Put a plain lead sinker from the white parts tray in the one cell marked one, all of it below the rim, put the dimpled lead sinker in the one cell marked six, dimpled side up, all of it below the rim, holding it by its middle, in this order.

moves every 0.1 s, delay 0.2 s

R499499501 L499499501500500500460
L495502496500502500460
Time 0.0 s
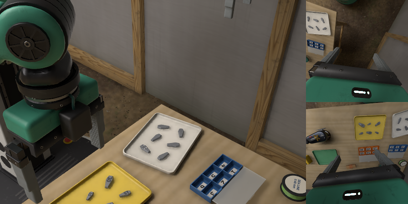C538 R469593328499600500557500582110e377551328 L554585457499600500556500583109e529543546

L490508489500506500460
L483515480500511500460
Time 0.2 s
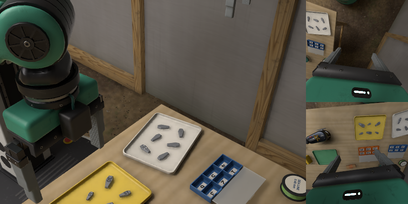C538 R469593328499600500557500582110e377551328 L554585456499600500557500582078e529543545

L477521472500515500471
L474526467500517500500
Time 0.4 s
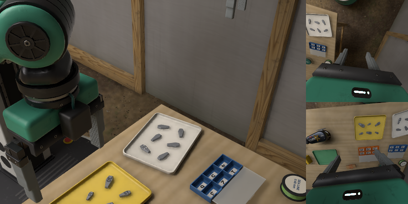C538 R469593328499600500557500582110e377551328 L551588452499600500563500578039e530544542

L473527466500518500500e504509469
L473528467499518500500e503509468
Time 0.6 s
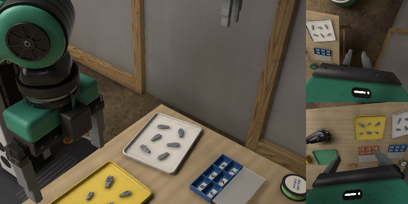C538 R469593328499600500557500582110e377551328 L545594445499600501572500569030e531546537

L473528468499517500500e502510469
L474530469499518499500e501512468
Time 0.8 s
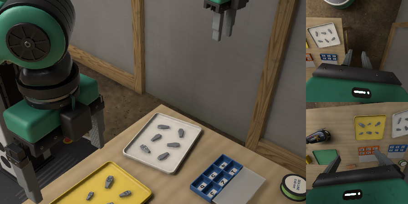C538 R469593328499600500557500582110e377551328 L540600438499600501581500559030e532548531

L475531469500518499500
L475532470500518500500
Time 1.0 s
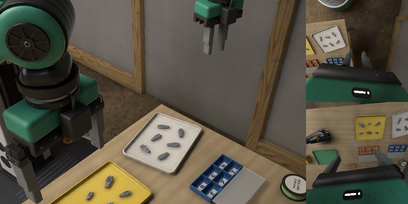C538 R469593328499600500557500582110e377551328 L535606431500600500588500548030e532550524

L476534471499518500500
L478535473499517500500
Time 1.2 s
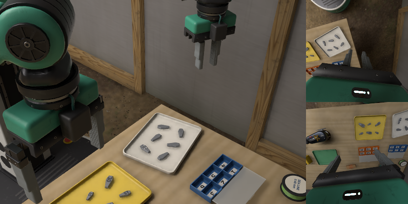C538 R469593328499600500557500582110e377552328 L530613425500600501593500536030e532553517

L479536474499517500500
L480538477500517500500e495520471
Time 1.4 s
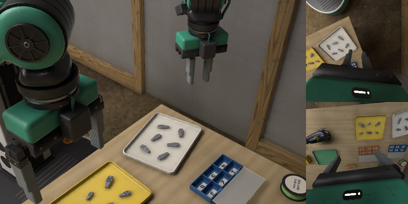C538 R469593328499600500557500582110e377552328 L525621419500600500597500524030e532557511

L483537481500516500500e494517473
L488532486499514500500
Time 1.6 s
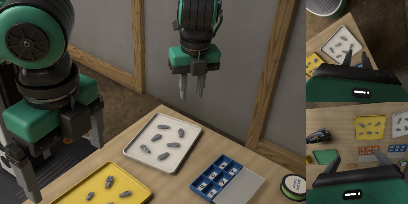C538 R469593328499600500557500582110e377551328 L520631412500600501600500509030e531562505

L492527492499511500500
L497516496499506499500
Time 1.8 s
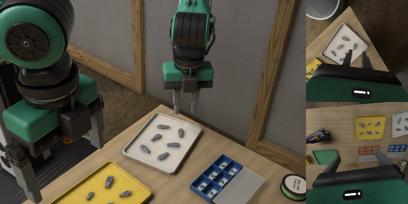C538 R469594328499600500557500582110e377552328 L518636410499600501600501501030e530565501

hold
L499500501500501500500
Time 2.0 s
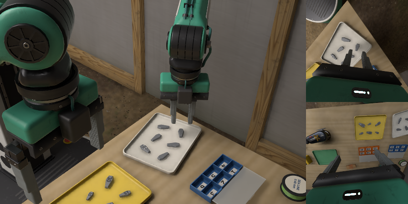C538 R469593328499600500557500582110e377551328 L517641408500600500600500496030e529567499

hold
hold
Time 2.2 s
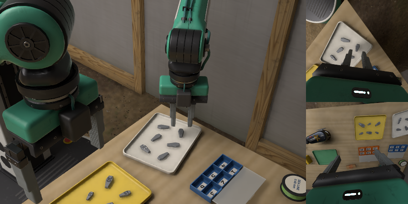C538 R469593328500600500557500582110e377551328 L517641409500600500600500495030e529568499

hold
hold
hold
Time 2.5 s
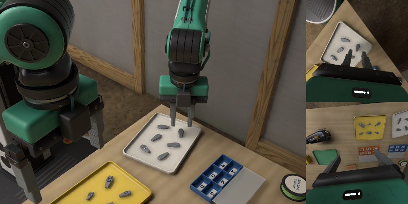C538 R469593328499600500557500582110e377551328 L517641408500600500600500495030e529568499

L499498502
hold
L500498502
hold
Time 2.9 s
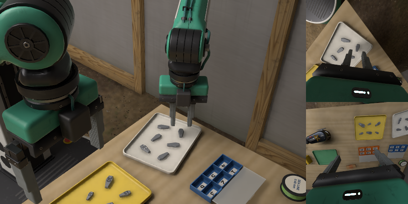C538 R469593328499600500557500582110e377551328 L517640409500600500600500495030e529567499

hold
L500508503500501500500
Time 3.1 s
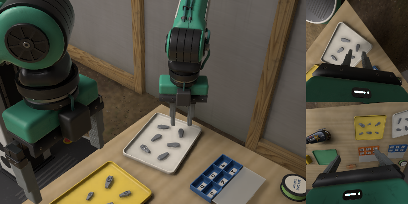C538 R469593328499600500557500582110e377551328 L517640409500600500600500495030e529567499

L500517504500503500500
L500520503499503500500
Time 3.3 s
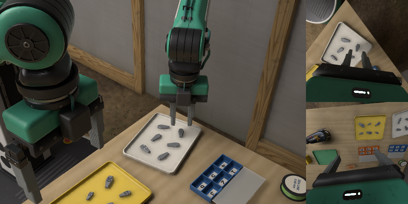C538 R469593328499600500557500582110e377551328 L517641409500600500600500494030e529568499

L500515502499502500500
L500510502500501500500
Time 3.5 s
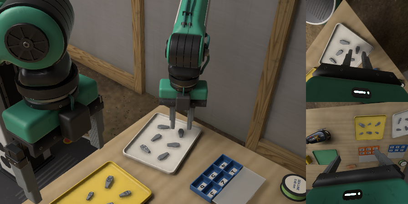C538 R469593328499600500557500582110e377551328 L517646409500600500600500492030e529571500

L500505501
L500502501
